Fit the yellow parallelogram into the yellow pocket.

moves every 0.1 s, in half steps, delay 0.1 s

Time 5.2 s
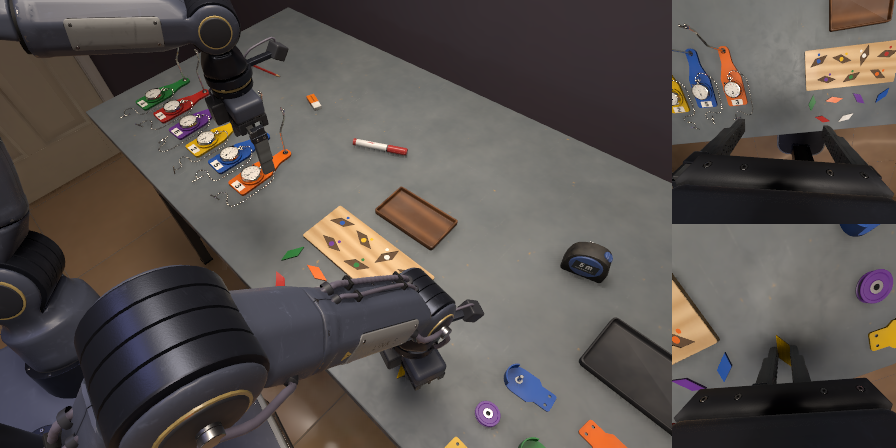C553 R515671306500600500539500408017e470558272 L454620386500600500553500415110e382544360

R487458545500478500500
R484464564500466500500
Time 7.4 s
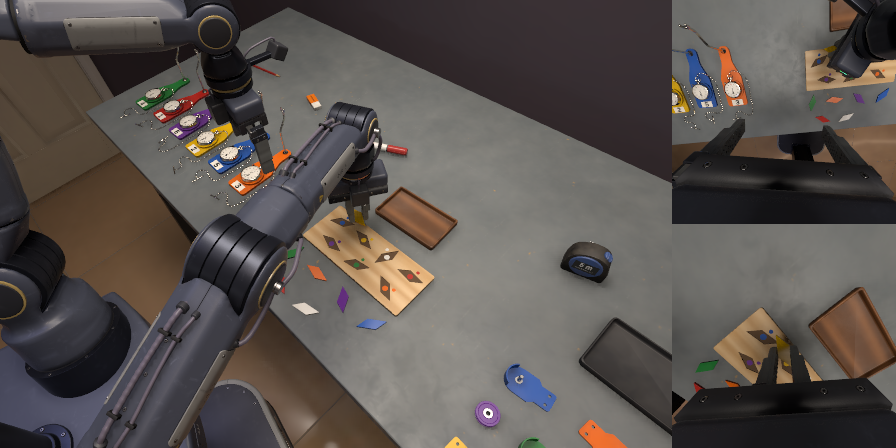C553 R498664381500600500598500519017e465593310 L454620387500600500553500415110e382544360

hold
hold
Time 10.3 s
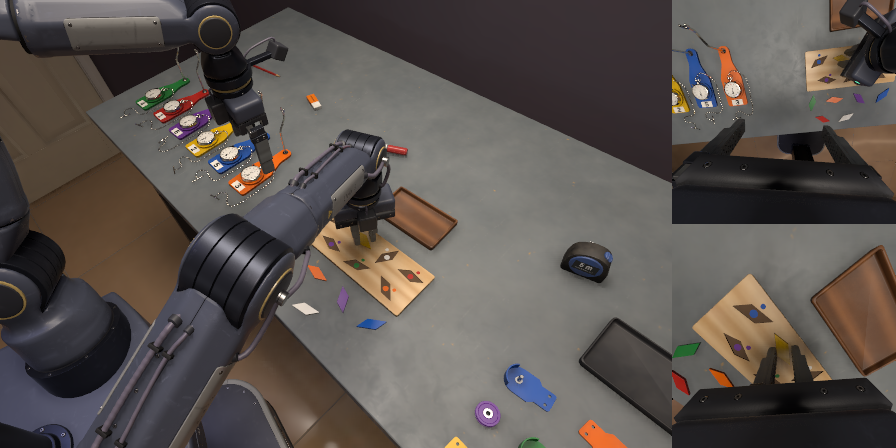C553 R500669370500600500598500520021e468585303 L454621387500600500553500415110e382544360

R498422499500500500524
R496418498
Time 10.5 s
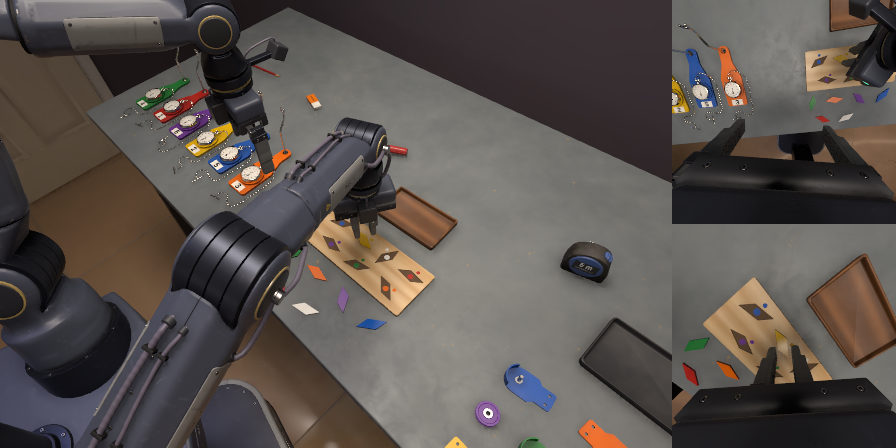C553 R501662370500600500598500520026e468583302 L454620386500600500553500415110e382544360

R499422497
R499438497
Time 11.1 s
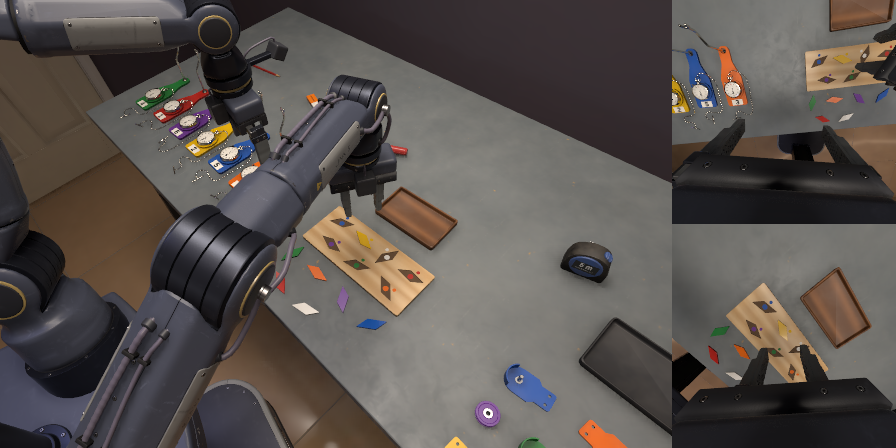C553 R500645370500600500598500520045e466577300 L454620386500600500553500415110e382544360

hold
hold
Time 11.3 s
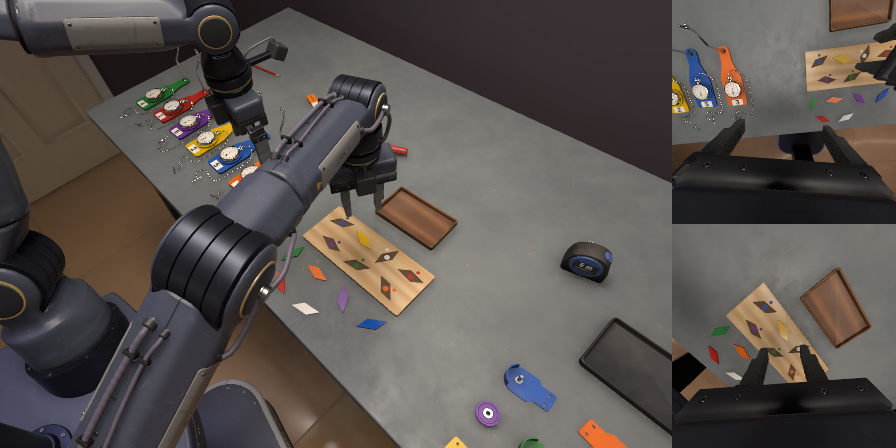C553 R500646370500600500598500520045e466578300 L454620386500600500553500415110e382544360

hold
hold
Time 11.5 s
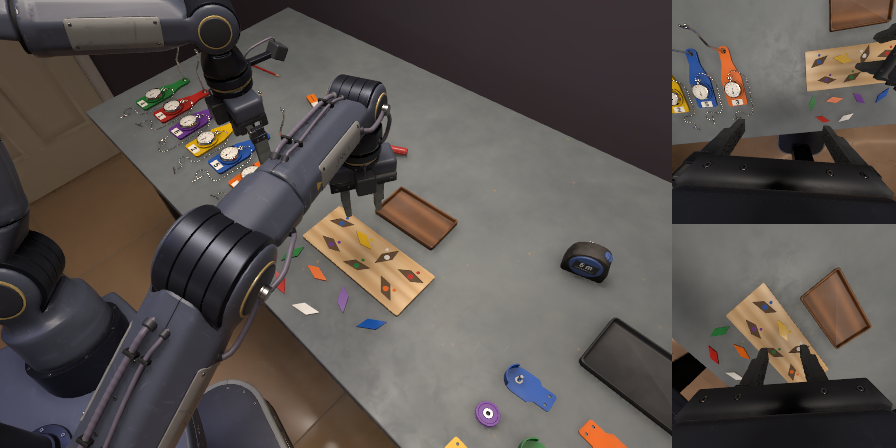C553 R500646370500600500598500520045e466578300 L454620386500600500553500415110e382544360

hold
hold
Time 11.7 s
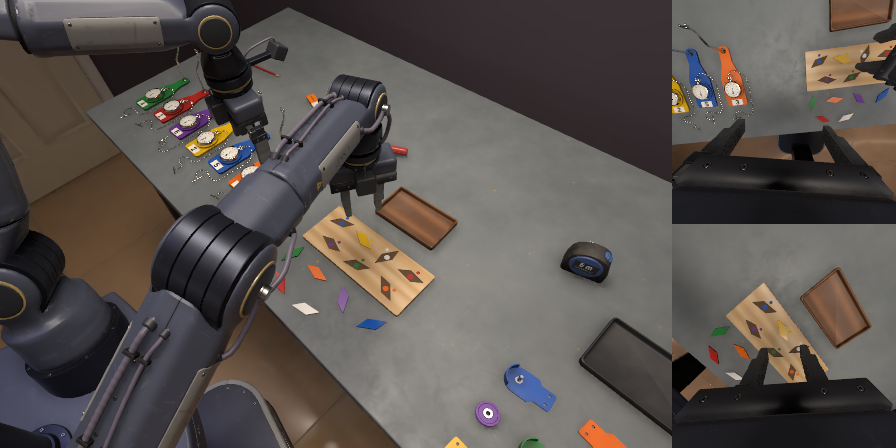C553 R500646370500600500598500520045e466578300 L454620386500600500553500415110e382544360

hold
hold
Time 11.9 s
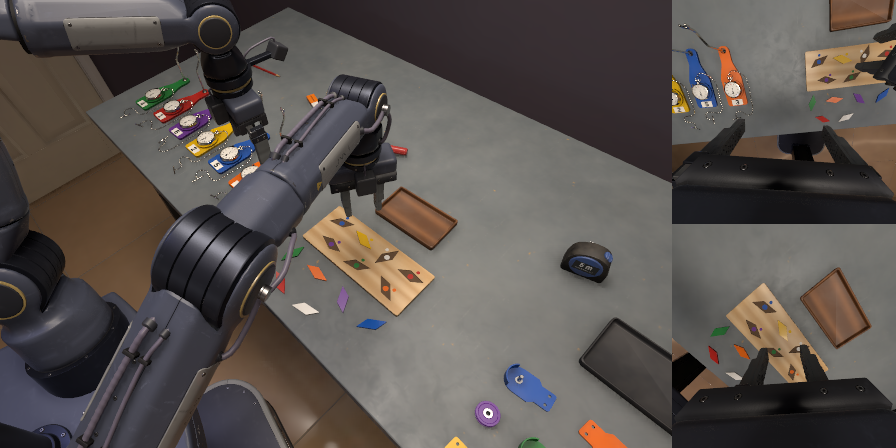C553 R500646370500600500598500520045e466578300 L454620386500600500553500415110e382544360

done
